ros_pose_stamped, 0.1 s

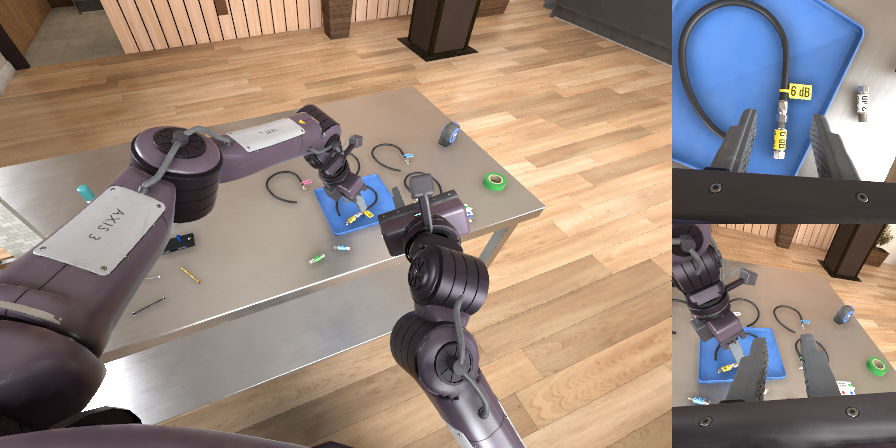R 527 -9 294, 93 24 -28, 33 -87 36, 26. L 706 105 59, 23 -33 -92, -55 -82 15, 43. Camera 133 18 660, 63 15 -77, 23 -97 0
right_pose: {position: {x: 0.5274, y: -0.0088, z: 0.2939}, orientation: {x: 0.761, y: 0.248, z: 0.598, w: 0.039}}
right_gripper: {position: 0.0263}
left_pose: {position: {x: 0.7056, y: 0.1052, z: 0.0592}, orientation: {x: 0.940, y: -0.272, z: 0.160, w: 0.127}}
left_gripper: {position: 0.0434}

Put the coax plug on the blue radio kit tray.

right_pose: {position: {x: 0.5263, y: -0.0077, z: 0.2945}, orientation: {x: 0.761, y: 0.248, z: 0.598, w: 0.040}}
left_pose: {position: {x: 0.6935, y: 0.1202, z: 0.0995}, orientation: {x: 0.940, y: -0.273, z: 0.158, w: 0.129}}
left_gripper: {position: 0.0501}
